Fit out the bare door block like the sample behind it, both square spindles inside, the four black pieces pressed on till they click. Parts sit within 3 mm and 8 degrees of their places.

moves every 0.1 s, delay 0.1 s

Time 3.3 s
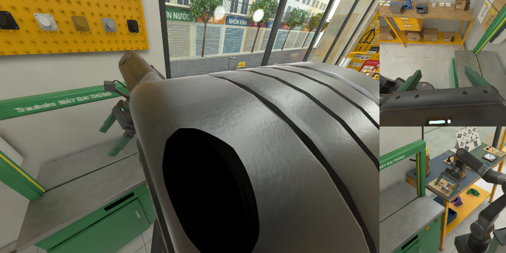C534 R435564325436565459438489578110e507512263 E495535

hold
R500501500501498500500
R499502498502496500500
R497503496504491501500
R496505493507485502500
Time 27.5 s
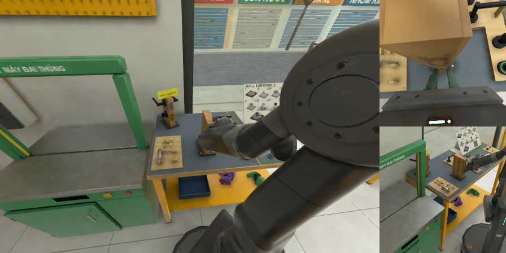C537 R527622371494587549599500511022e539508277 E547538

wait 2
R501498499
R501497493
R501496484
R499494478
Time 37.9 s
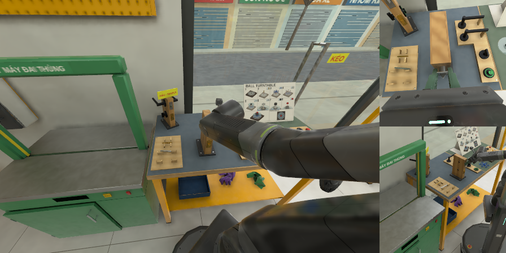C537 R527599371493581558599500511033e547508257 E547538

hold
hold
R501502496499500500500
R501503492
R501503490
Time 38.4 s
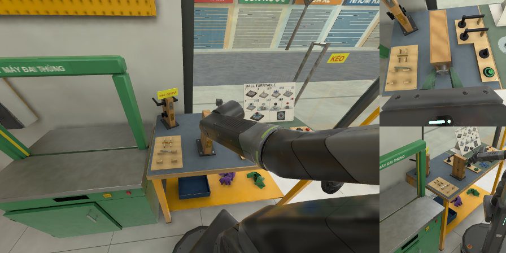C537 R527600369493581558599500511033e547509256 E547538

R502503491499500500500
R501502495
hold
hold
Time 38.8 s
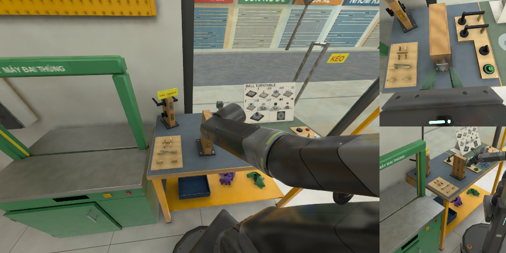C537 R527600367494582557599500511033e548509254 E547538

R501500500500500500478
hold
hold
hold
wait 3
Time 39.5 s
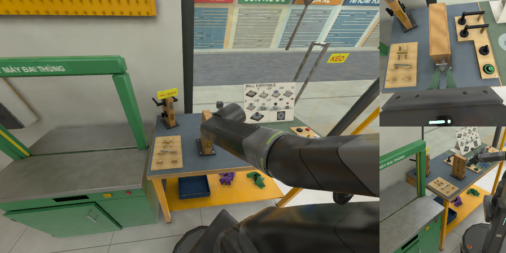C537 R527600367494582557599500511014e548509254 E547538

R499499504
R498499509
R499499510
R500499508
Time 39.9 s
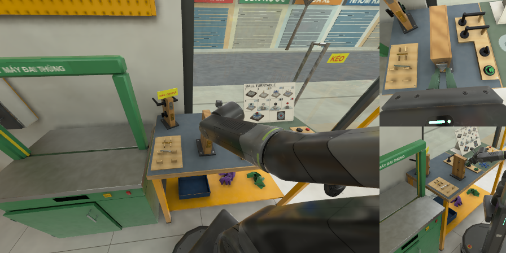C537 R526600370494582557599500511014e547508257 E547538

R501499505
R502499506501500500508
R502499504
hold
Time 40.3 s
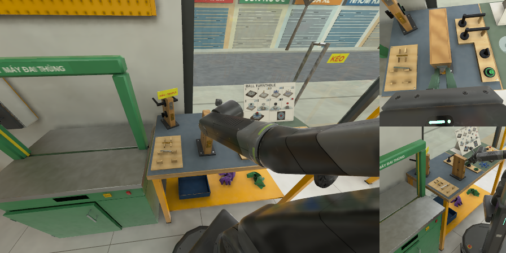C537 R527600371493582557599500512018e546508259 E547538

R502499503
hold
R503500503500501500500
hold
hold
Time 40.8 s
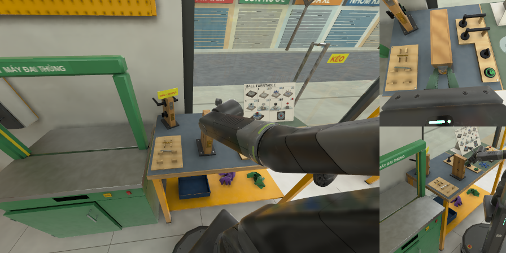C537 R526600371493582556599500512021e546508259 E547538

hold
R504498498
R504497492
R503497483500501500500
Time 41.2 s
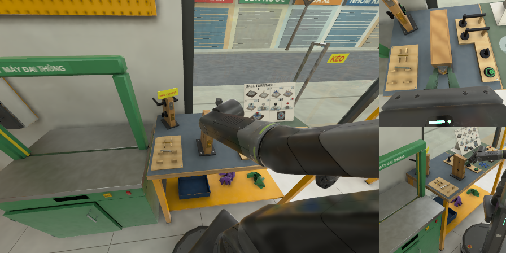C537 R527599369493582557599500511022e547508256 E547538

R499496478498502501500
R491501483495506502500
R482507493492509503500
R472513502489514504503
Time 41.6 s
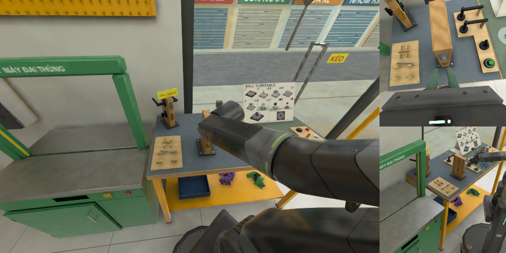C537 R523600363495586552600503503022e550509255 E547538

R465515507487519505500
R461516512487522504500
R459516516488524504500
R459516519490526503500
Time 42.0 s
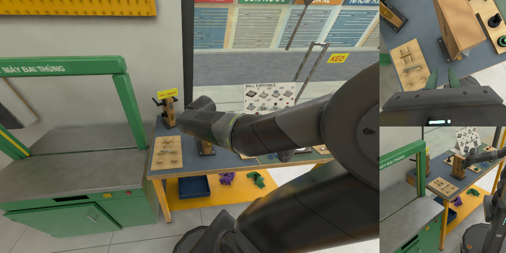C537 R506607368504594535595507470025e538508274 E547538

R460517521492526503500
R460518522494525502500
R461518523495525502500
R461520523495526502500
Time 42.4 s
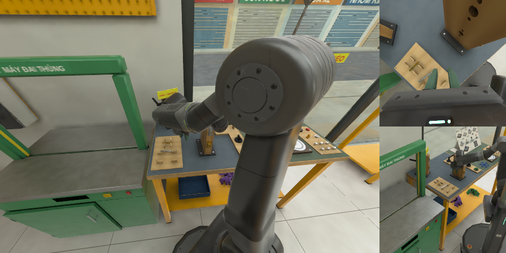C537 R488614377513597522576505435025e520513294 E547538

R461521523496526502500
R461522522497525502500
R462522522498525501500
R462522521498525501500
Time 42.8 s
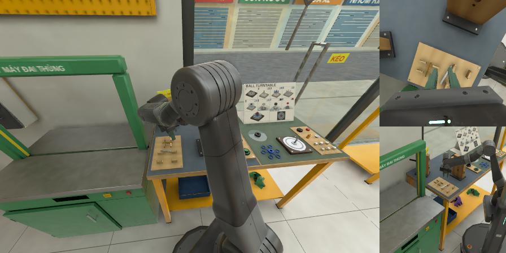C537 R471624387517598510545502411025e504524311 E547538

R463521519499525502500
R469517516499521502500
R475513512499517502500
R483509508500512501500
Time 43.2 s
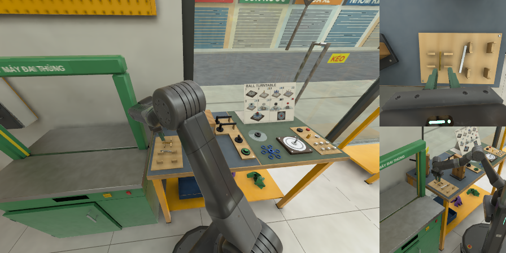C537 R457632394518598502514500401025e492537322 E547538

R491505504500507501500
R497501502500503501500
hold
hold
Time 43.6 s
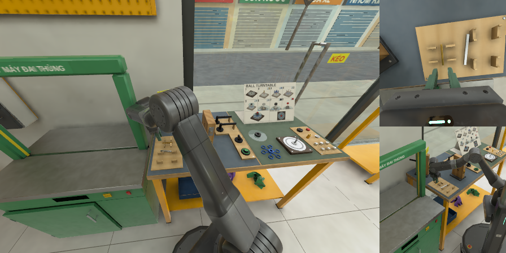C537 R454634396517599501508500400025e490539323 E547538

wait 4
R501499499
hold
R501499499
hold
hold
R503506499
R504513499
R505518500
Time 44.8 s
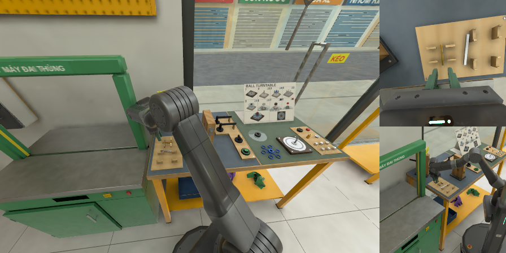C537 R455635396517599501508500400025e490539324 E547538

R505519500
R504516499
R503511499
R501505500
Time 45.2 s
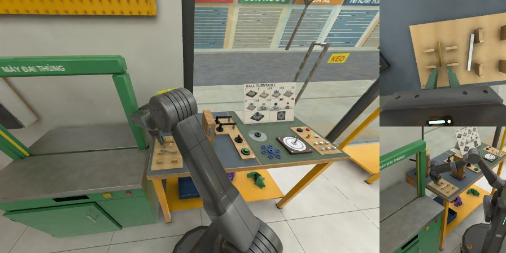C537 R456643395517599501508500400025e489541325 E547538

R501501500
hold
hold
R500495499
R499489499
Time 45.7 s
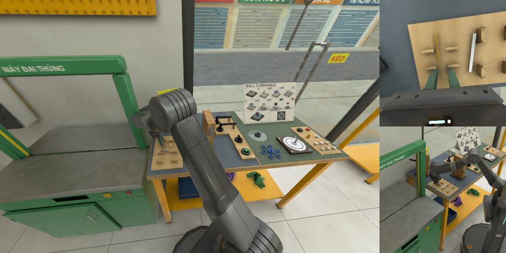C537 R456643396517599501508500400025e489541325 E547538

R498482499
R497478500
R497480500
R499486499
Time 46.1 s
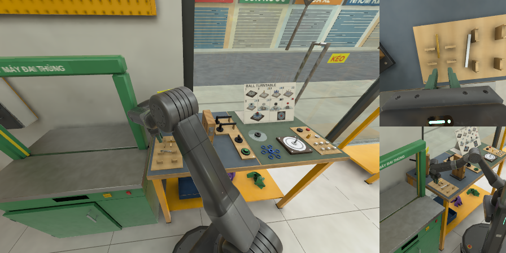C537 R455635396517599501508500400025e490539323 E547538

R500493499
hold
hold
hold
hold
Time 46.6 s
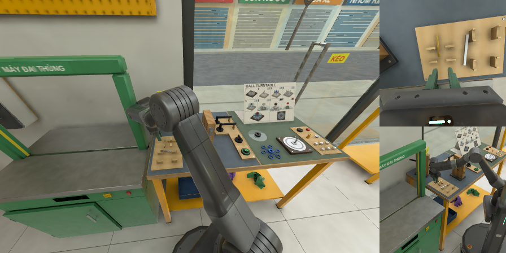C537 R455634395517599501508500400025e490539323 E547538

R502499500500503500500
R504499500501508500500
R507500500501514501500
R509499500501519501500
R511499500501526502500
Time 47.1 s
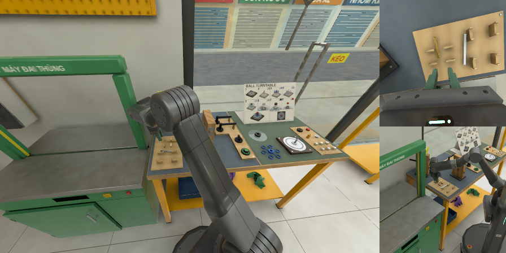C537 R457634396516599500492501400025e492538324 E547538

R512499500501532502500
R514499501502535502500
R513499501502535502500
R512499500501535502500
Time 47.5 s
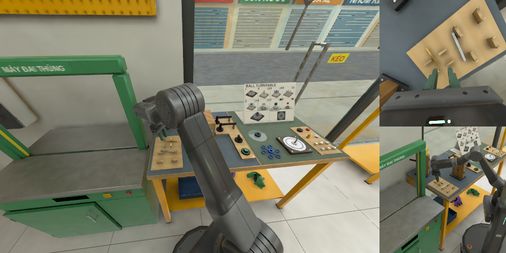C537 R462633396512599495447503416025e496537325 E547538

R512500500500536502500
R512500500500536502500
R511499501501536501500
R510499501500536501500
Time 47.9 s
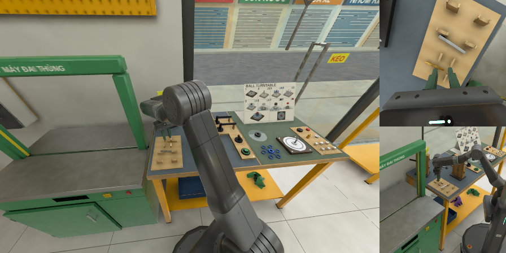C537 R466634396506599491410501456025e500535326 E547538

R510499501500535501500
R510500501500535502500
R509499501500536502500
R510499501499536501500
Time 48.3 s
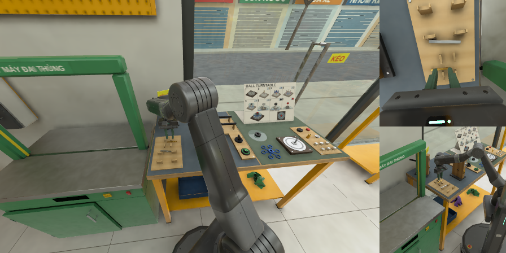C537 R470634397498599490400499508025e504533326 E547538

R509499501499536501500
R509499502499536501500
R509499502499535501500
R509500501499535502500
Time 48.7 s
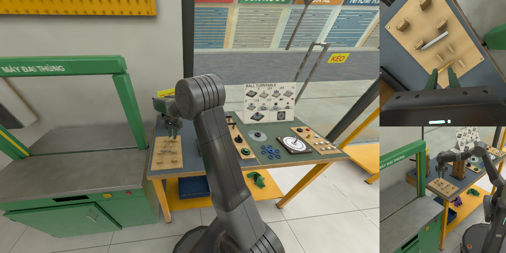C537 R474633398492599491419499559025e508531326 E547538

R509499502499536502500
R510499502498535501500
R509500502498533501500
R508500502499529502500
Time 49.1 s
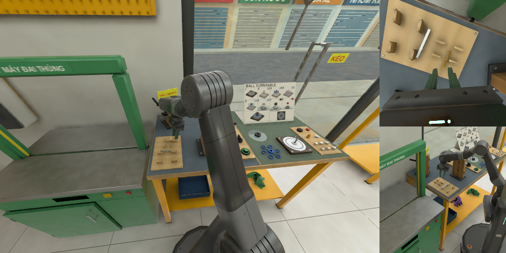C537 R478634399486599495460499592025e511529325 E547538

R507499501499523501500
R505499500500515501500
R503499500500509500500
R502499500500505500500
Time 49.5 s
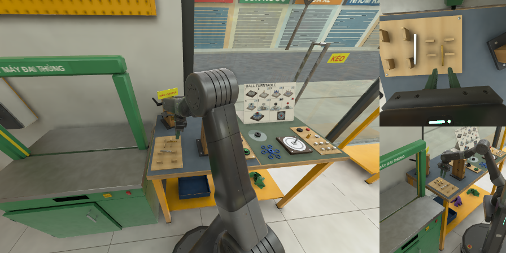C537 R480634400483598499490500599025e513528324 E547538

hold
hold
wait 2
R499506499
R498513498
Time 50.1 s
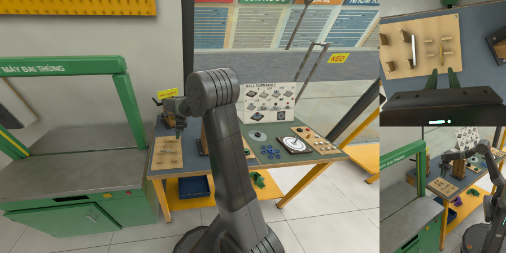C537 R480634400483599499493500600025e513528324 E547538

R497518498
R497519498
R498516499
R499511499
